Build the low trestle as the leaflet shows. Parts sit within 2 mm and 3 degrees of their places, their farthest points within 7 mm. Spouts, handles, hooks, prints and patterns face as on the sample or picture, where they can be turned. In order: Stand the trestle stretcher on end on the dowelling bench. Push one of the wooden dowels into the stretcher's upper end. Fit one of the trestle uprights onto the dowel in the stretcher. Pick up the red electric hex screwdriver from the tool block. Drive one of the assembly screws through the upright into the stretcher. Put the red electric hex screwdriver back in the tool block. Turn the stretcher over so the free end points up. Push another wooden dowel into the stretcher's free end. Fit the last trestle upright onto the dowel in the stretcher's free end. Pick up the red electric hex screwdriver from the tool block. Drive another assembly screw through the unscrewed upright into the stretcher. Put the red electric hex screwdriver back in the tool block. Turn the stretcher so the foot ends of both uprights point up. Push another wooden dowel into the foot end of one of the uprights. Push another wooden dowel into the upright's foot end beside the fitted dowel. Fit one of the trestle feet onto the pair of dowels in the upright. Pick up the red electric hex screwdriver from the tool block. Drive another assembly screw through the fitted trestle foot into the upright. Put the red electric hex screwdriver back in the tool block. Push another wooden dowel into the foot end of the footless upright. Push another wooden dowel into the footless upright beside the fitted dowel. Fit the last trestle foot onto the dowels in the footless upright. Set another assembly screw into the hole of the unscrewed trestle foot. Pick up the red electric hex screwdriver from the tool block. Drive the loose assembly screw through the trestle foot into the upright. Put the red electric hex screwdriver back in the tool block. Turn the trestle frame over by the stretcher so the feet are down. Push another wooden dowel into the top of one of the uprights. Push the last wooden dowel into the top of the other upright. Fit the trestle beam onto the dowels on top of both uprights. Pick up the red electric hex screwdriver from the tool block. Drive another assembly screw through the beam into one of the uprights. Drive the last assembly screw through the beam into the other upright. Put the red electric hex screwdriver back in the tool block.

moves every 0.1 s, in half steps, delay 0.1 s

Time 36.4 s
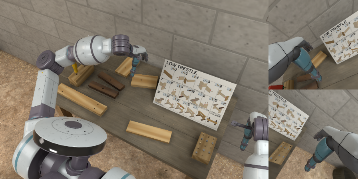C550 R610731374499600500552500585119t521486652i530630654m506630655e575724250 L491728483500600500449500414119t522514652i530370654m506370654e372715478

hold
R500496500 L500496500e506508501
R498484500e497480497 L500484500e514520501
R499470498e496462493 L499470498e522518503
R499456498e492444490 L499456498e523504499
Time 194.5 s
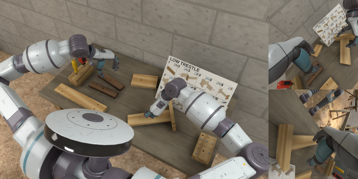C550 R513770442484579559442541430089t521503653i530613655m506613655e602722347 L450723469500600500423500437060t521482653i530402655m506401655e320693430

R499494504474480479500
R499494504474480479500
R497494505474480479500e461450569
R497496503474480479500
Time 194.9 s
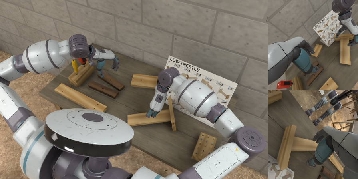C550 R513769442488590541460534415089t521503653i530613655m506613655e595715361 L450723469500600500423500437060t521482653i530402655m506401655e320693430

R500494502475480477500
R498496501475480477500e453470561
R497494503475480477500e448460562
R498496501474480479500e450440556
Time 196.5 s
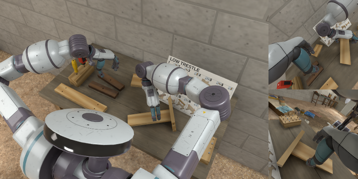C550 R515777440516599500504499400089t521503653i530613655m506613655e569692387 L450723469500600500423500437060t521482653i530402655m506401655e320693429

hold
hold
hold
R498518500
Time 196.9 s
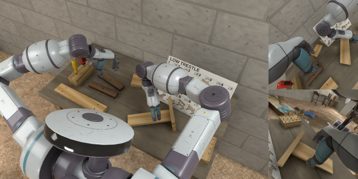C550 R515777440515599500504499400089t521503653i530613655m506613655e569692387 L450723469500600500423500437060t521482653i530402655m506401655e320693429

R499538498502500499500
R499550498504502499500
R500550500504502499500e500522502
R502546500e495516505
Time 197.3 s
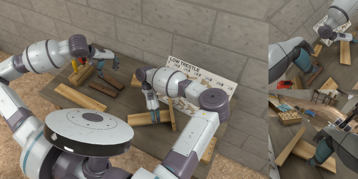C550 R515787440516599502503501400089t521503653i530613655m506613655e569697388 L450723469500600500423500437060t521482653i530402655m506401655e320693430

R502538500
R504532501
R504526499
R504514501
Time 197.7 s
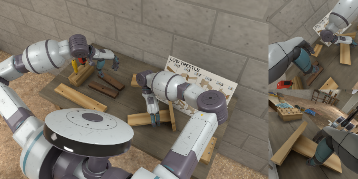C550 R516794440516599502503502400089t521503653i530613655m506613655e568701389 L450723469500600500423500437060t521482653i530402655m506401655e320693429

hold
hold
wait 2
Rt500503500m500498500
Rt500507500i500497500m500495500
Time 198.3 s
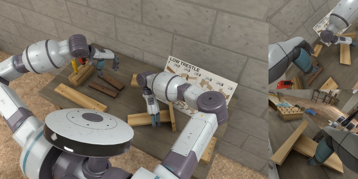C550 R516795440516599502503502400087t521505653i530613655m506612655e568702388 L450723469500600500423500437060t521482653i530402655m506401655e320693429

hold
Rt500506500i500496500m500495500
Rt500505500i500496500m500495500
Rt500505500i500496500m500495500
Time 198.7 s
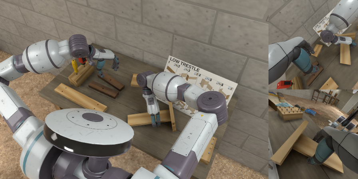C550 R516794440516599502503502400075t522511653i530608655m506605655e568702388 L450723469500600500423500437060t521482653i530402655m506401655e320693429

Rt500499500i500496500m500495500
Ri500496500m500500499
Ri500496500
Ri500496500m500501500
Rt500502500i500500499
Rt501522499i500488499m500493500
Rt503542493i500475497m500486498
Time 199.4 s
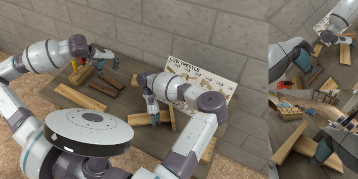C550 R516794440516599502503502400073t522511653i530604654m506605654e568702388 L450723469500600500423500437060t521482653i530402655m506401655e320693429

Rt504554486i500465494m500481496
Ri499465493
Rt505554484i499463492m501479495
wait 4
R499490498
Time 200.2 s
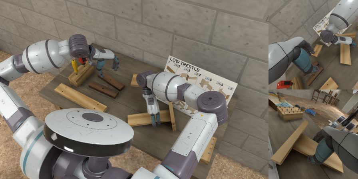C550 R516794440516599502503502400068t522515653i530603654m506603654e568702388 L450723469500600500423500437060t521482653i530402655m506401655e320693429

R497476495
R497464495
R498456493e505472495
R496462493e503472497
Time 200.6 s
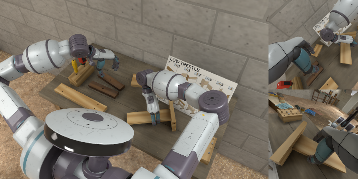C550 R515788439516599502503502400068t522514653i530602654m506603654e570698387 L450723469500600500423500437060t521482653i530402655m506401655e320693429

R495472495
R498486500
R500494500
hold
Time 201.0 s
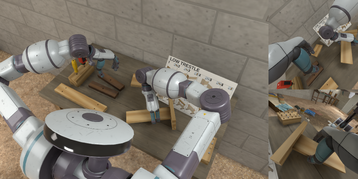C550 R515784438516599502503502400068t522514653i530602654m506603654e570696387 L450723469500600500423500437060t521482653i530402655m506401655e320693429

hold
hold
R500494500501504504500
R502490500502510509500
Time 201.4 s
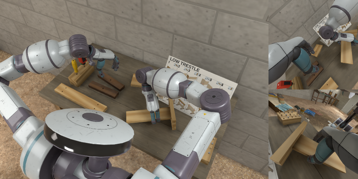C550 R515784438515599502502502400068t522514653i530602654m506603654e571696386 L450723469500600500423500437060t521482653i530402655m506401655e320693429

R504486499504518517500
R506484499507522524500
R506484499506524526500e547508458
R507484498506526526500
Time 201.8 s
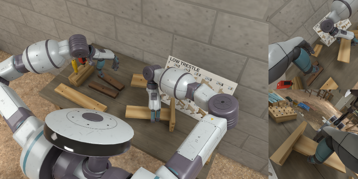C550 R515781439497600505483505402068t522514653i530602654m506603654e579698379 L450723469500600500423500437060t521482653i530402655m506401655e320693429

R505482497506526526500
R505482497508526527500
R505482497508526527500
R507484498508526527500e547520443
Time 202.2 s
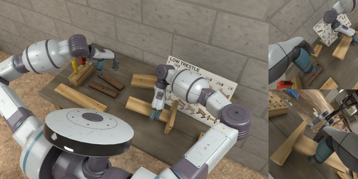C550 R515778439482598512465505406068t522514653i530602654m506603654e590703368 L450723469500600500423500437060t521482653i530402655m506401655e320693429

R505484495510524527500e545520441
R503484495512524526500e544522438
R503484497515526524500e543524434
R503484495515526524500e541526432
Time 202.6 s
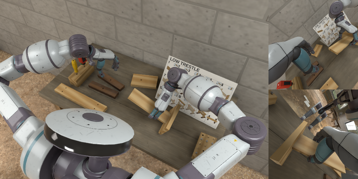C550 R515775439467591526447505415068t522514653i530602654m506603654e599707355 L450723469500600500423500437060t521482653i530402655m506401655e320693429

R503484495517526523500e537528431
R503486495517526523500e536526426
R501484494519526523500e532524427
R502486492520524521500e530526425
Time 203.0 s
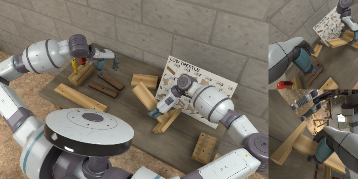C550 R515771439460580544430505429068t522515653i530603654m506603654e607713340 L450723469500600500423500437060t521482653i530402655m506401655e320693429

R502486492520524519500e526528428
R499486494520526519500e522530427
R499486494522526520500e517528430
R499486494522526520500e515528430
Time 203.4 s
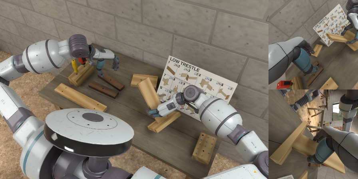C550 R515768438460566563417503444068t523514653i530603654m506603654e611719324 L450723469500600500423500437060t521482653i530402655m506401655e320693429

R498488493522526518500e512528433
R497488495525524514500e509526438
R497488495526524512500e506526442
R495488495526526512500e505522444
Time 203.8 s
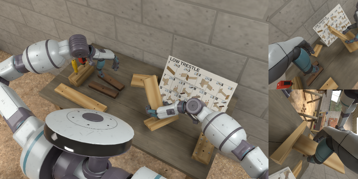C550 R515765438468550580408502462068t523514653i530603654m506603654e613724311 L450723469500600500423500437060t521482653i530402655m506401655e320693429

R495488495526526510500e502524449
R495490495526526510500e501522455
R496494501529526509500t502554484m500480496e498522467
R495502505529526507500
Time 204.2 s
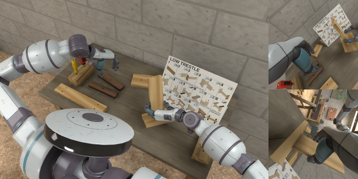C550 R516762439482531594402500481068t523514653i530603654m506603654e614728302 L450723469500600500423500437060t521482653i530402655m506401655e320693429

R493508504528526505500
R493516502526524502500e500496508
R493532502525520500500e494522509
R494550501518516500500
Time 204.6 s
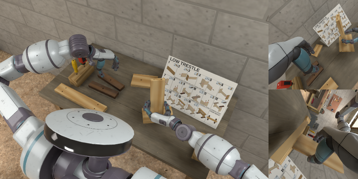C550 R515766440499512599400500500068t522515653i530603654m506603654e613730302 L450723469500600500423500437060t521482653i530402655m506401655e320693430

R496550499512510501500
R499544498
R499524498
hold
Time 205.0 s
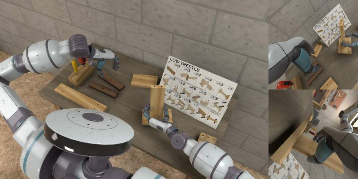C550 R515774440504506600400499504068t522515653i530603654m506603654e611739301 L450723469500600500423500437060t521482653i530402655m506401655e320693429

hold
hold
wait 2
R500498500
hold
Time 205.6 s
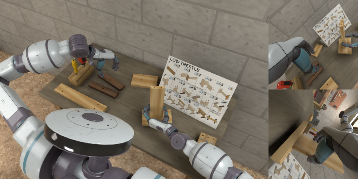C550 R515774440504507600400499504068t522515653i530603654m506603654e611739301 L450723469500600500423500437060t521482653i530402655m506401655e320693429

hold
R500510502504500499500
R500522502507502498500
R500526498506502499500
R502520499504500499500
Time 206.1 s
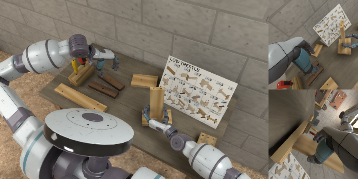C550 R515777440505503600400500505068t522515653i530603654m506603654e609744300 L450723469500600500423500437060t521482653i530402655m506401655e320693429

R502516499
R500508500
R500504500
hold
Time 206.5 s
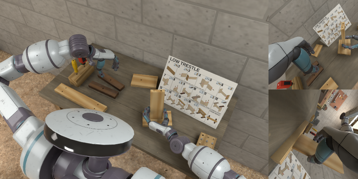C550 R515780440504502600400500504068t522515653i529603654m506603654e609746300 L450723469500600500423500437060t521482653i530402655m506401655e320693429

hold
R500504500t500529496i500481498m500490499
Rt501500500i500499500m500499500
Rt501500500i500501500m500501500
Rt501500500
Rt501501500i500501500m500501500
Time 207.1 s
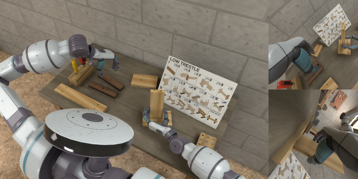C550 R515780440504502600400500504073t521511653i529605654m505605655e609746300 L450723469500600500423500437060t521482653i530402655m506401655e320693429

Rt501500500
Rt501497500i500504500m500505500
Rt500493499i500509500m501509500
Rt500490499i501511500m500511500
Rt500491500i501510500m500510500
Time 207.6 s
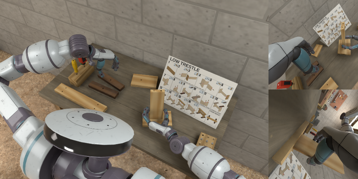C550 R515781440504502600400500504088t522505653i529614655m506614655e609746300 L450723469500600500423500437060t521482653i530402655m506401655e320693429

Rt500493500i500508500m500509500
Ri500504500m500504500
Rt500499500i500501500m500501500
Ri500498500m500498500
Ri500497500
Ri500497500m500497500
hold
